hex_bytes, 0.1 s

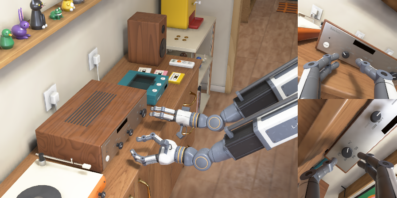R 27 910 1438, -93 6 37, -30 -70 -64, 49, tips 0 -34 146, 12 32 146, -12 32 146. L -43 917 1229, -93 5 36, 31 -42 85, 39, tips 0 28 145, 12 -27 146, -12 -27 146. Camera 1718, 0 50 86, 100 0 0

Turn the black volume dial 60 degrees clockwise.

8127F788A8008008009CB800800800800800800800800800800800800800800800B18800800800800800800800800800
